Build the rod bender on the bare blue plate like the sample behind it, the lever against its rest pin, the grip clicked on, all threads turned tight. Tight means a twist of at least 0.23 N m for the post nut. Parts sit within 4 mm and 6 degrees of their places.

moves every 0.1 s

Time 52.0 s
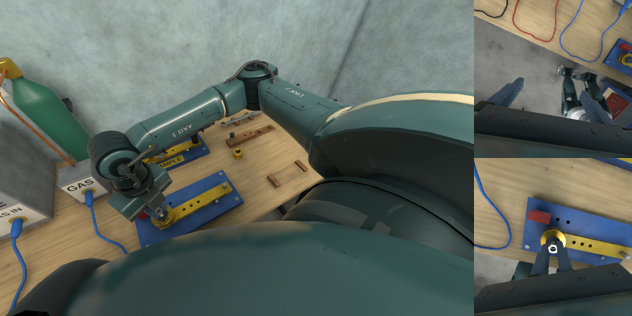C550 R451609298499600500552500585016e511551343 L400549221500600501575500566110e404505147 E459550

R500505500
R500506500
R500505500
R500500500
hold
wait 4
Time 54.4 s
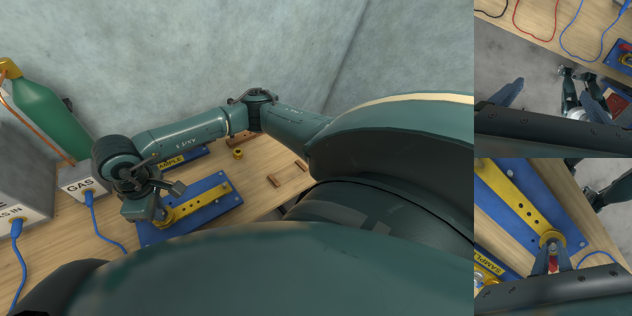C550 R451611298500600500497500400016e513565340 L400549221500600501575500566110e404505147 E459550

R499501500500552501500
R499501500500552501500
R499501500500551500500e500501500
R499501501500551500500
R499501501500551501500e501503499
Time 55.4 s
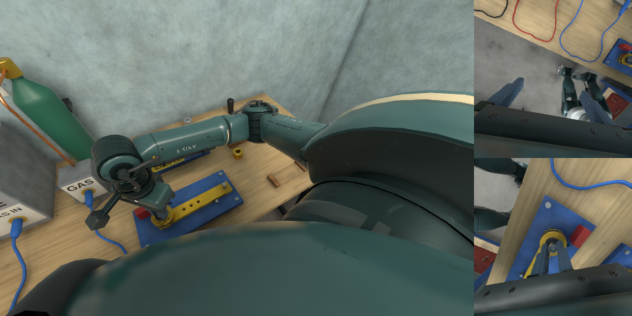C550 R451611298499600500404499529016e514571337 L400549221500600501575500566110e404505147 E459550

R500501501500511500500
hold
hold
R500501501500500500510
R500501501500500500508
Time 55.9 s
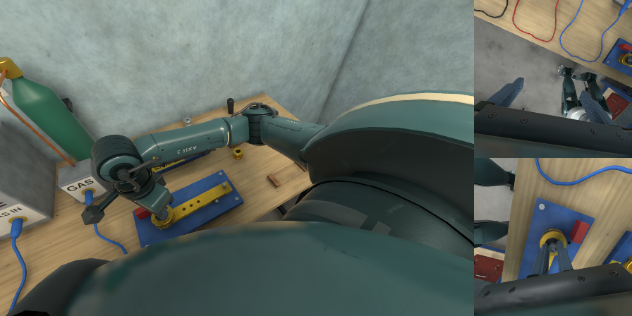C550 R451611298499600500411499546018e514572337 L400549221500600501575500566110e404505147 E459550

hold
hold
R500500499500496500500
R500499500500477500500
R500499500500457500500
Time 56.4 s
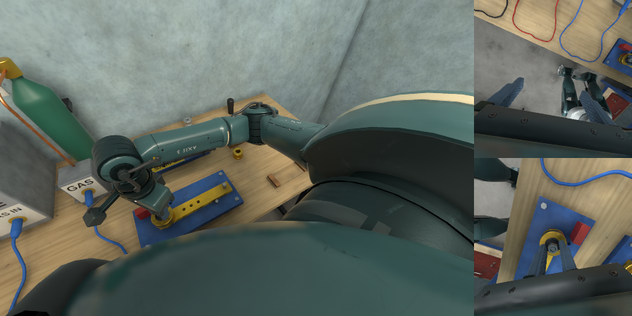C550 R451611298499600500406499533024e514571337 L400549221500600501575500566110e404505147 E459550

R500500500500448500500
R500500500500447500500
R500500500500446500500
R500500500500446500500
R500500500500446501500
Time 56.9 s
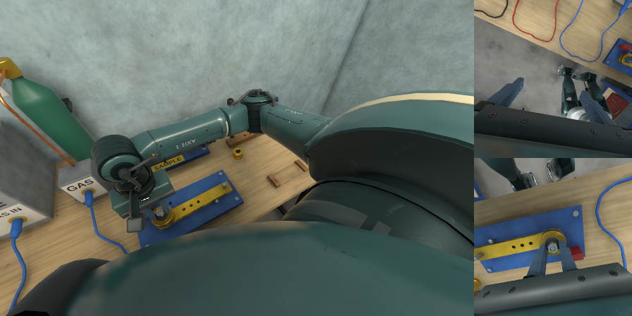C550 R451611298499600500421499439024e513564340 L400549221500600501575500566110e404505147 E459550

R500500500500446500500
R500500500500446500500
R500500500500447500500
R500500500500446500500
R500499500500446500500
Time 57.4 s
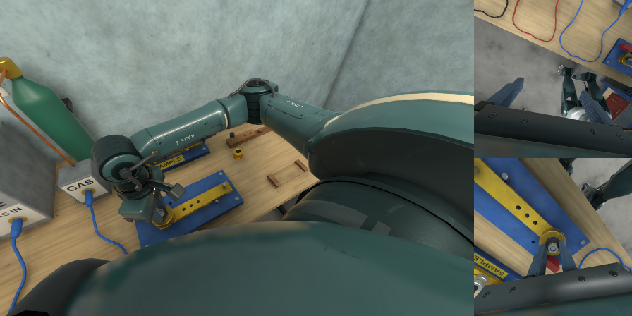C550 R451611298500600500499500400024e513559342 L400549221500600501575500566110e404505147 E459550

R500500500500446500500
R500500500500446500500
R500500500500446500500
R500499500500446500500
R500500500500447500500
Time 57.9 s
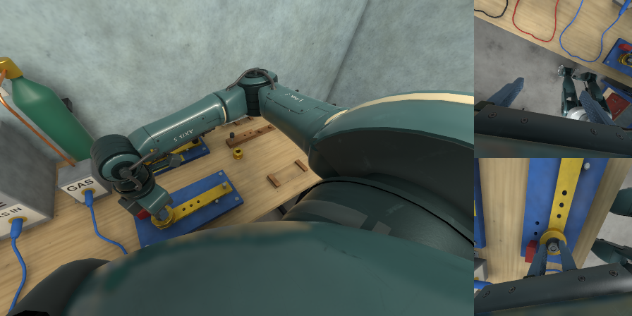C550 R451611298500600500589500455024e512554343 L400549221500600501575500566110e404505147 E459550

R499500500500447500500
R500500500500446500500
R500500500500446500500
R500500500500446500500
R500500500501446500500
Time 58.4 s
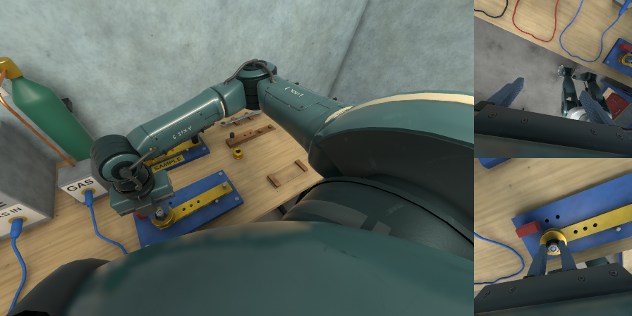C550 R451611298500600500591500542024e511550343 L400549221500600501575500566110e404505147 E459550

R500500500501446500500
R500500500500446500500
R500500500500446500500
R500500500500450500500
R500500500500469500500
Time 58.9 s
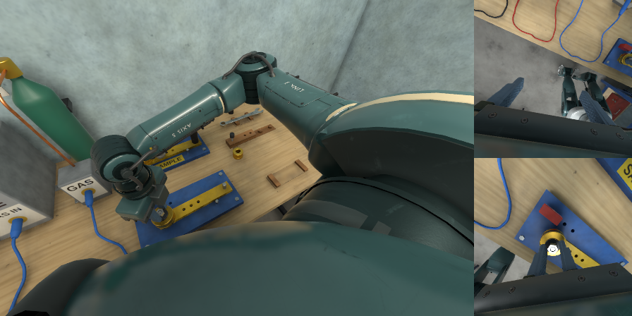C550 R451611298499600500505500600024e510546344 L400549221500600501575500566110e404505147 E459550

R500500500500488500500
hold
R500500500500500500496
hold
R500500500500501500496
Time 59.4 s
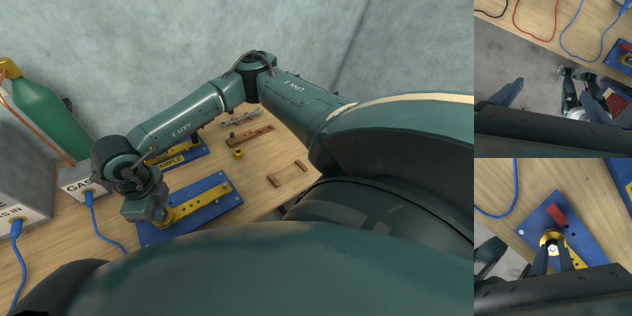C550 R451611298499600500494500600020e510546344 L400549221500600501575500566110e404505147 E459550

hold
R500500501500500500496
hold
R500500501500504500500
R500500501500523500500
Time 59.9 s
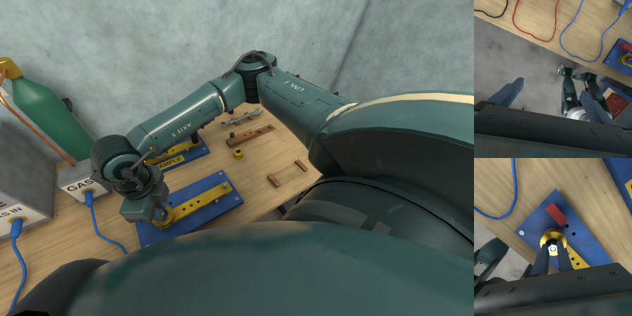C550 R451611298499600500497500600017e510546344 L400549221500600501575500566110e404505147 E459550

R500500501500543500500
R500500501500553500500
R500500500500555500500e499502499
R500500500500555500500
R500500500499555500500
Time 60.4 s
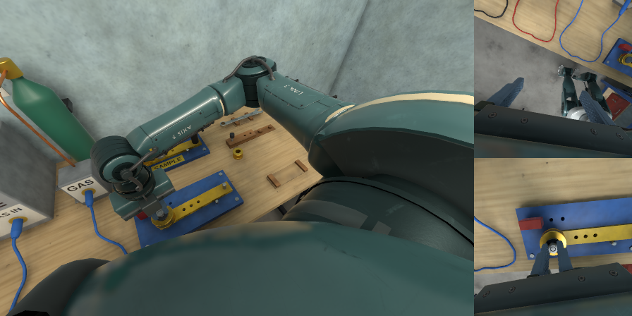C550 R451612298500600500584500555017e511549344 L400549221500600501575500566110e404505147 E459550

R500500500499555500500
R500500500500555500500
R500500500500555500500
R499500500500555500500
R499500500500555500500
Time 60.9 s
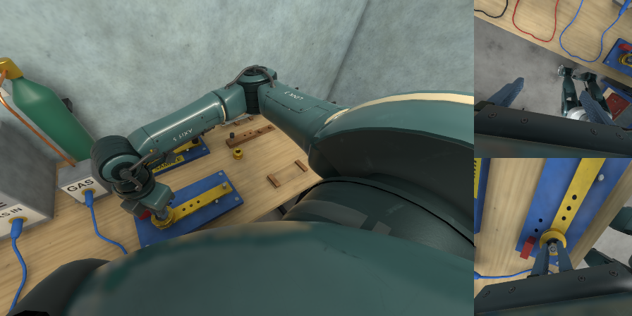C550 R451612298500600500590500456017e511553343 L400549221500600501575500566110e404505147 E459550

R499500500500554501500
R499500500500554501500
R499500500500555501500
R499500500500555501500
R499500500500554501500
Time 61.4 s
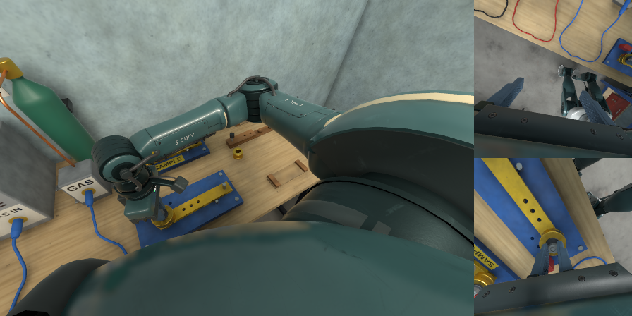C550 R451612298500600500520500402017e513558342 L400549221500600501575500566110e404505147 E459550

R499500500500555501500
R499500500500555501500
R499500500500555500500
R499500501500555500500
R499500501500555501500
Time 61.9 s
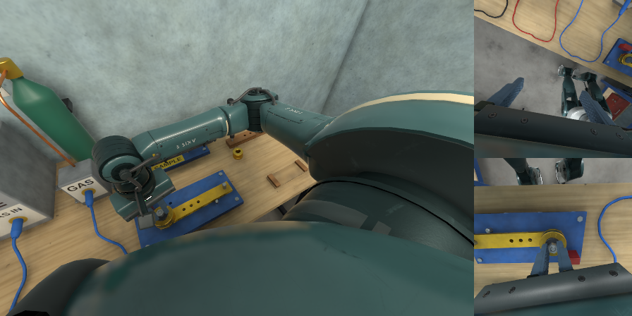C550 R451612298500600500427500432017e513564340 L400549221500600501575500566110e404505147 E459550

R499500501500555501500
R499500501500555500500
R499500501500555500500
R499501501500554500500
R500501501500551500500
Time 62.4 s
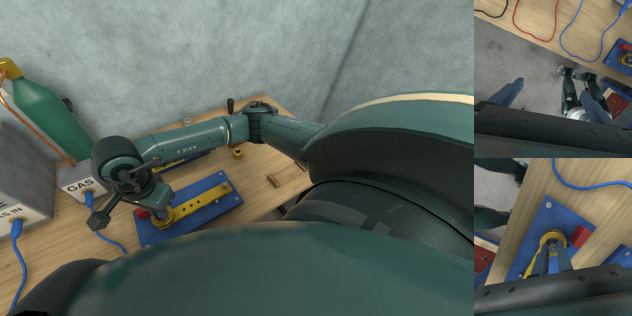C550 R451612298499600500407500536017e514571338 L400549221500600501575500566110e404505147 E459550

R500500501500532500500
R500500501500512500500
hold
hold
R500500501500499500510
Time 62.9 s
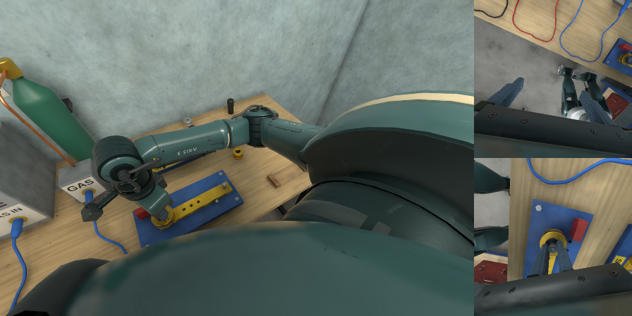C550 R451612298499600500416500554017e514573336 L400549221500600501575500566110e404505147 E459550

R500500501500499500508
hold
hold
R500501499500496500500
R500501499500478500500
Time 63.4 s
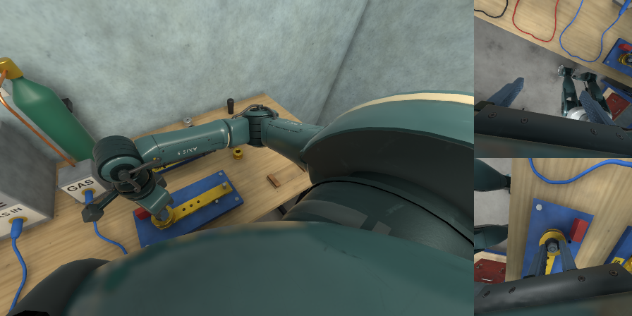C550 R451612298499600500412500548025e514573336 L400549221500600501575500566110e404505147 E459550

R500500500500458500500
R500499501501448500500
R500500500500446500500
R500500500500446500500
R500500500500446500500
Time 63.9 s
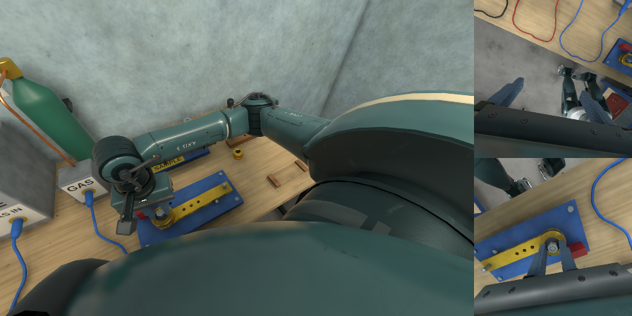C550 R451612298499600500411500455025e514567339 L400549221500600501575500566110e404505147 E459550

R500500499500446500500
R500499500500446500500
R500499500500446500500
R500500500500447500500
R500500500500447500500
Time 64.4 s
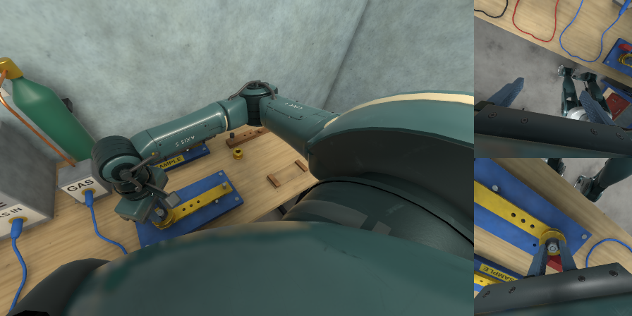C550 R451612298500600500490500401025e513561341 L400549221500600501575500566110e404505147 E459550

R500500500500446500500
R500500501500446500500
R500500500500447500500
R500500500500446500500
R500500500500445500500
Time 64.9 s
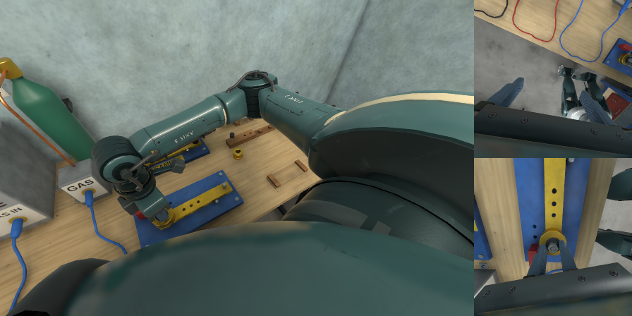C550 R451612298500600500572500431025e512556343 L400549221500600501575500566110e404505147 E459550

R500500500500446500500
R500500500500447500500
R500500500500447500500
R500500500500446500500
R500499500500446500500
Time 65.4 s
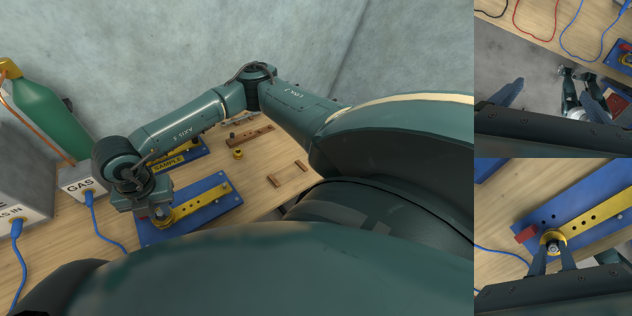C550 R451612298500600500594500534025e511551343 L400549221500600501575500566110e404505147 E459550

R500499500501446500500
R499500500501446500500
R499500500500446500500
R500500500500446500500
R500500500500451500500
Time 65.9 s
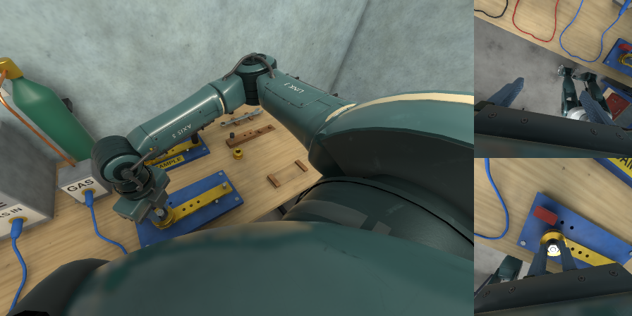C550 R451612298499600500522500598025e511547344 L400549221500600501575500566110e404505147 E459550

R500500500500469500500
R500500500
hold
R500500500500500500496
hold
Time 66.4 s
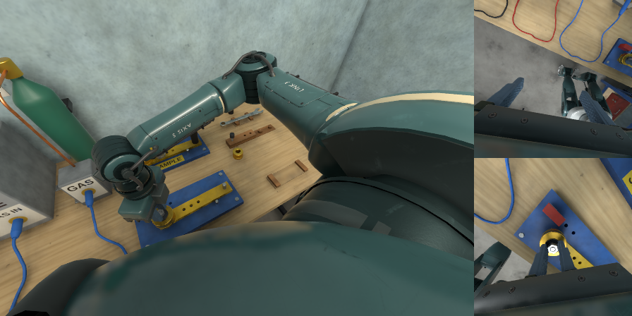C550 R451612298499600500504500600021e510546344 L400549221500600501575500566110e404505147 E459550

R500500500500500500496
hold
R500500501501500500496
hold
R500500501500504500500
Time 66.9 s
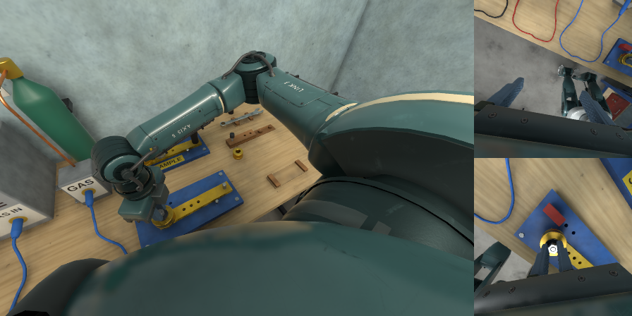C550 R451612298499600500504500600017e510546344 L400549221500600501575500566110e404505147 E459550

R500500501500523500500
R500500501500543500500
R500500500500552500500
R500500500500554500500e501504500
R500500500499554500500
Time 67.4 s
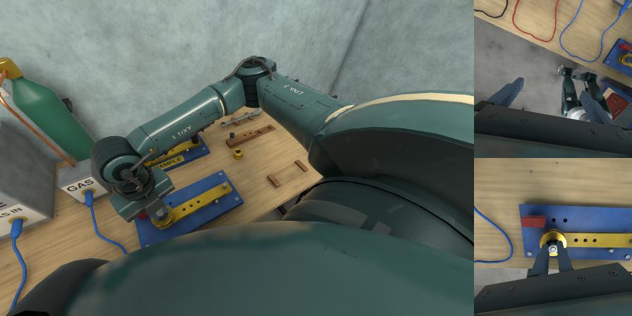C550 R451612298500600501576500565017e511549344 L400549221500600501575500566110e404505147 E459550

R500500500499554500500
R500500500500554500500
R500500500500554500500
R500500499499554500500
R499500499500554501500
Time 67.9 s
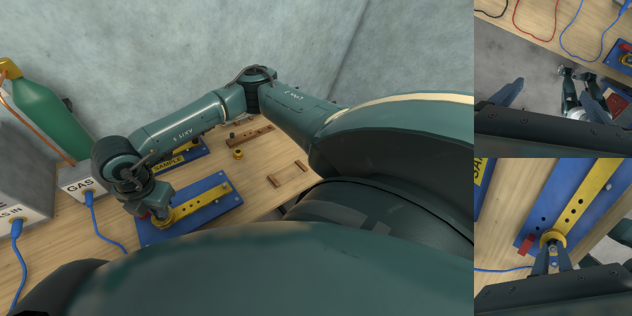C550 R451612298500600500598500480017e512553343 L400549221500600501575500566110e404505147 E459550

R499501499500554501500
R499501499499553501500
R499501500499554501500
R499501500500554500500
R499501500500554500500
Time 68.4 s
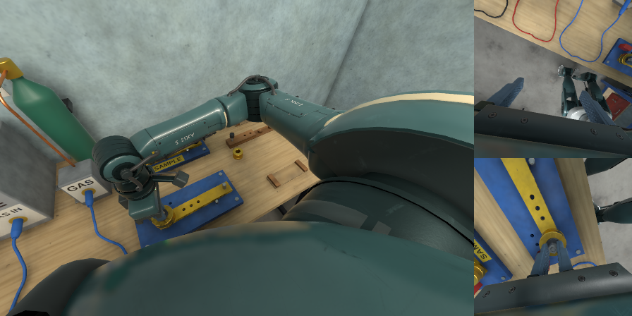C550 R451612298500600500526500403017e512558342 L400549221500600501575500566110e404505147 E459550

R498501500500554501500e501506499
R498501500500554501500
R498501500500554501500
R498501501500554501500
R499501501500554500500
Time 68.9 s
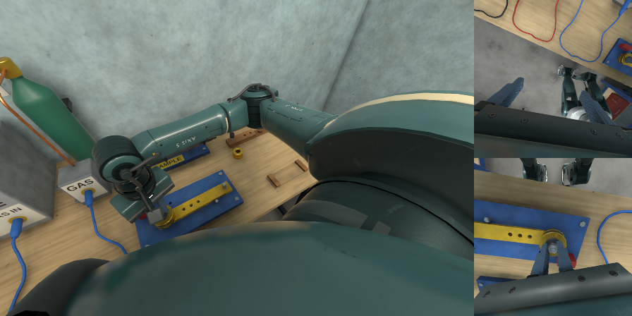C550 R451612298500600500432499427017e513562341 L400548221500600501575500566110e404505147 E459550

R499501501500554500500
R499501501500554501500
R499501501500554501500
R499501501500553500500
R499501501500554500500
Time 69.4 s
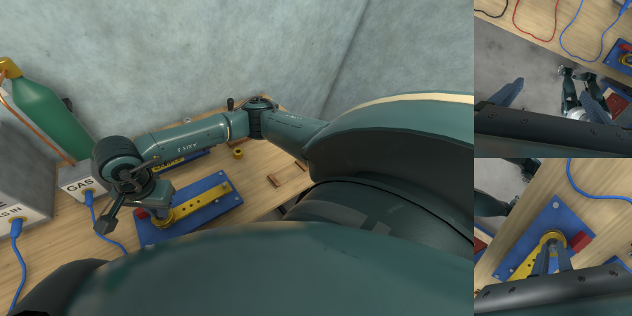C550 R451612298499600500402499518017e514569339 L400548221500600501575500566110e404505147 E459550

R500501501500550500500
R500501501500531500500
R500501501500512500500
hold
hold
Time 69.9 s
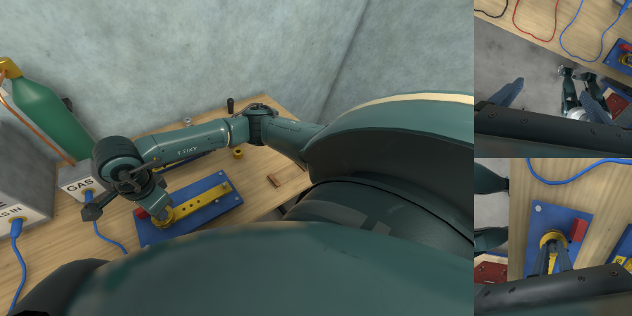C550 R451612298499600500416499554017e514572337 L400548221500600501575500566110e404505147 E459550

R500501501500499500510
R500501501500499500508
hold
hold
R500500500500496500500
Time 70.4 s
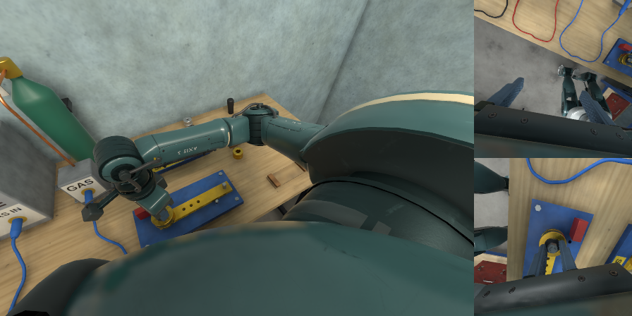C550 R451612298499600500415499553025e514572337 L400548221500600501575500566110e404505147 E459550

R500500500500478500500
R500500500501458500500
R500500500501448500500
R500499500500446500500
R500500500500446500500
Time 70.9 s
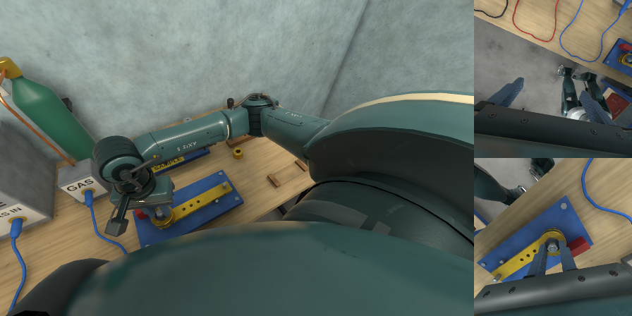C550 R451612298499600500403499474025e514567339 L400548221500600501575500566110e404505147 E459550

R500500500500446500500
R500499500500446500500
R500500500500446500500
R500500500500447500500
R500500500500446500500
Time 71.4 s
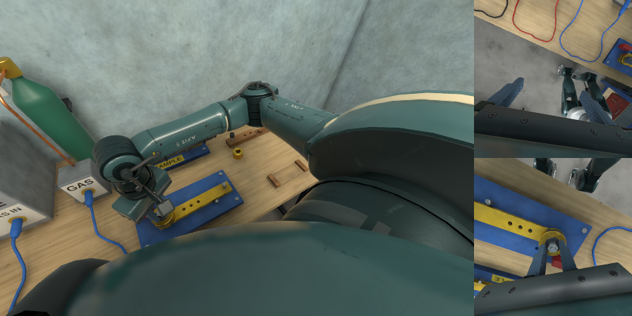C550 R451612298499600500470499405025e513561341 L400548221500600501575500566110e404505147 E459550

R500500500500446500500
R500500500500446500500
R500500500501446500500
R500500500501447500500
R500500500500447500500
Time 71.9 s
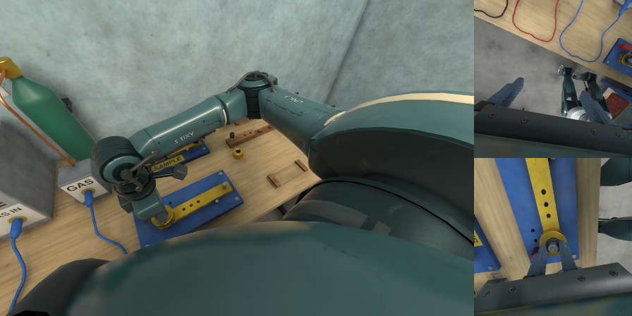C550 R451612298500600500564500424025e512556343 L400548221500600501575500566110e404505147 E459550

R500499500500446500500
R500500500500446500500
R500500500500446500500
R500500500500446500500
R500500500500447500500
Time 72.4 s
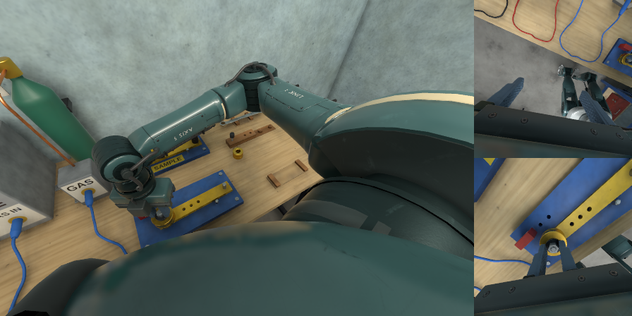C550 R451612298499600500599501514025e511551343 L400548221500600501575500566110e404505147 E459550

R500500500501446500500
R500500500501446500500
R500500500500446500500
R500500500500446499500
R499500500500446500500
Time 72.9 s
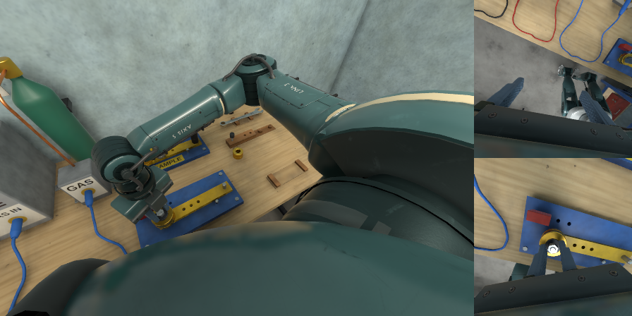C550 R451612298500600500550500586025e511548344 L400548221500600501575500566110e404505147 E459550

R499500500500450500500
R500500500501469500500
R500499500500488500500
R500499500500498500500
R500500501500501500496
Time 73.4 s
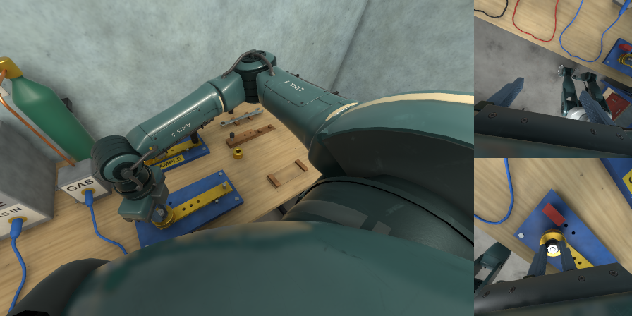C550 R451612298499600500504500600025e510546344 L400548221500600501575500566110e404505147 E459550

hold
R500500500500500500500
R500500500500500500496
hold
R500500501500500500496
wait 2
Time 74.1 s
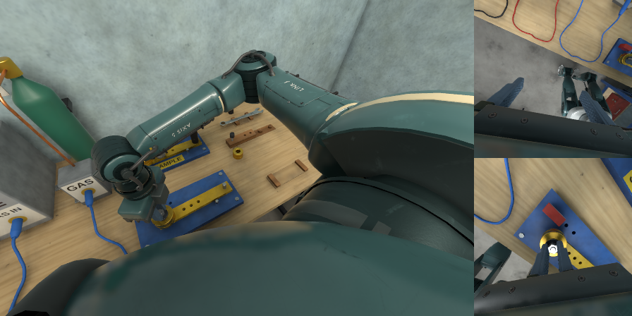C550 R451612298499600500504500600017e510546344 L400548221500600501575500566110e404505147 E459550

R500500501500504500500
R500500501500523500500
R500500501500542500500
R500500500500552500500
R500500500500553500500
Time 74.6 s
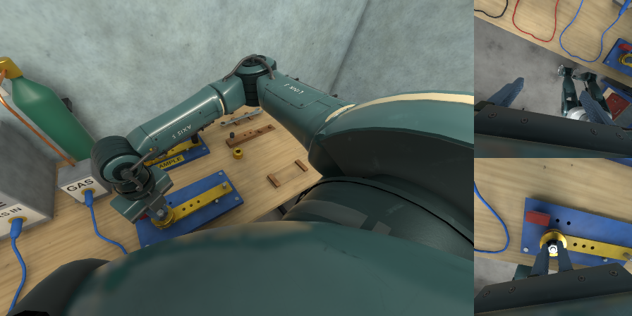C550 R451612298499600500554500584017e511548344 L400548221500600501575500566110e404505147 E459550

R500500500500553500500e501503500
R500500500500554500500
R500500500499554500500
R500500500499554500500
R500500500500554500500
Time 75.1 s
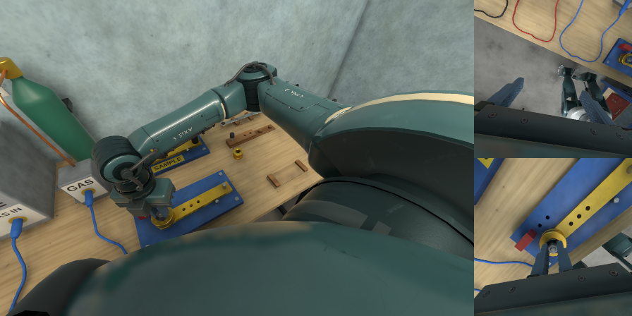C550 R451612298500600500600500500017e511551343 L400549221500600501575500566110e404505147 E459550

R499500500500554500500
R499500500500553500500
R499500500500554501500
R499501500500554501500
R499501500500554501500
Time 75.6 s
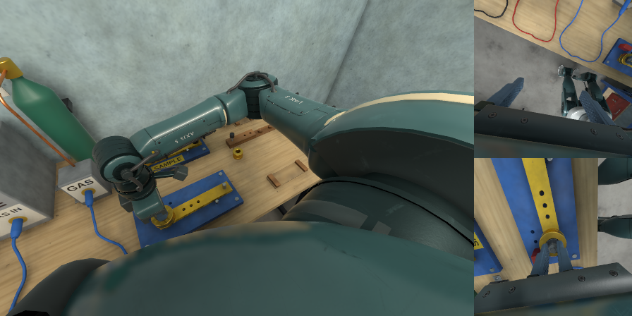C550 R451612298500600500545500411017e512556343 L400549221500600501575500566110e404505147 E459550

R499501500500554500500
R498501500500554500500
R498501500500554501500
R498501500500553501500
R499501501500553501500
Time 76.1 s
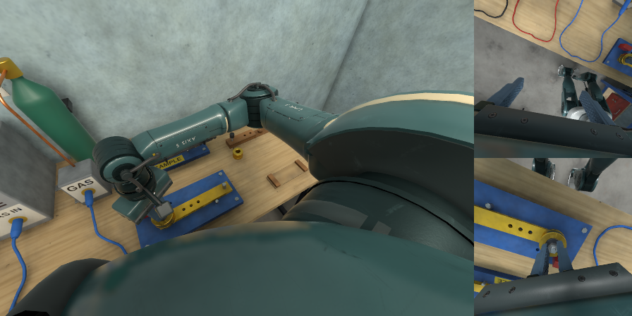C550 R451612298500600500449499414017e513562341 L400549221500600501575500566110e404505147 E459550

R499501501500554501500
R499501501500554500500
R499501501500554500500
R499501501500554500500e501509496
R499501501500553500500
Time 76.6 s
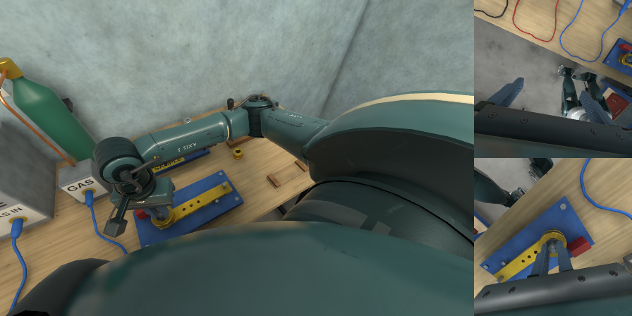C550 R451612298499600500400499498017e514568339 L400549221500600501575500566110e404505147 E459550

R499501501500553500500
R500501501500551500500
R500501501500532500500
hold
R500501501500502500500
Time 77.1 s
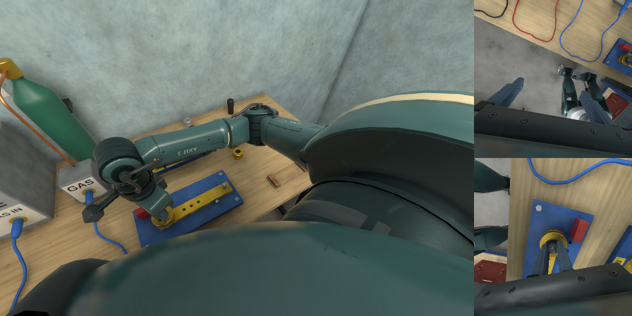C550 R451612298499600500415499553017e514572337 L400549221500600501575500566110e404505147 E459550

hold
hold
R500501501500499500510
R500501501500499500508
hold
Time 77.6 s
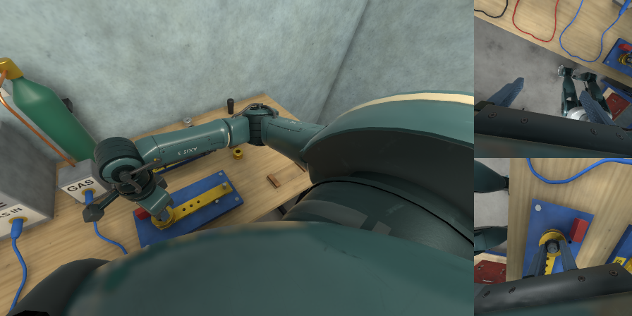C550 R451613298499600500415499553026e515572337 L400549221500600501575500566110e404505147 E459550

hold
R500500500500496500500
R500500500500478500500
R500500500501458500500
R500500500501448500500
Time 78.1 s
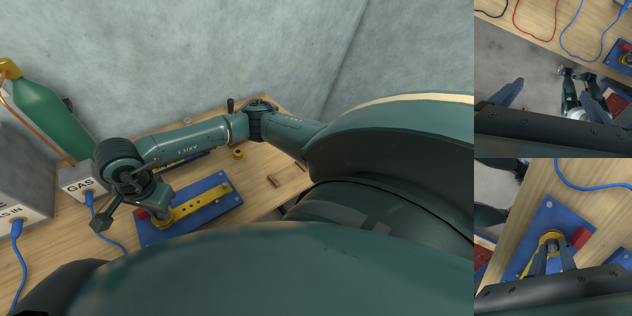C550 R451613298499600500401499514025e514570338 L400549221500600501575500566110e404505147 E459550

R500499500500446500500
R500500500499446500500
R500500500500446500500
R500500500500446500500
R500500499500446500500
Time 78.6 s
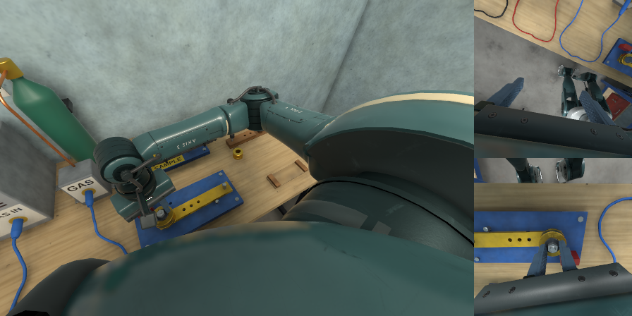C550 R451613298499600500436499423025e514563341 L400549221500600501575500566110e404505147 E459550

R500500500500446500500
R500499500500446500500
R500500500500447500500
R500500500500447500500
R500500501500446500500
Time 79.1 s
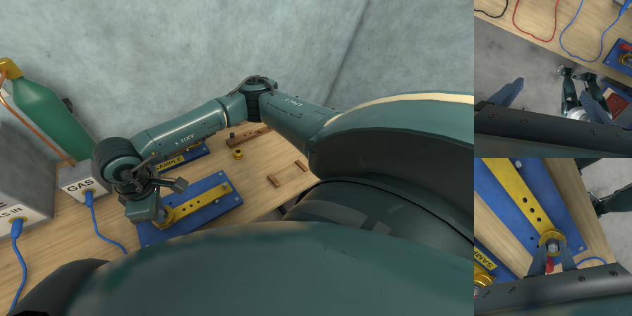C550 R451613298500600500530500405025e512558342 L400549221500600501575500566110e404505147 E459550

R500500500500446500500
R500500500500446500500
R500500500500447500500
R500500500500446500500
R500500500500446500500
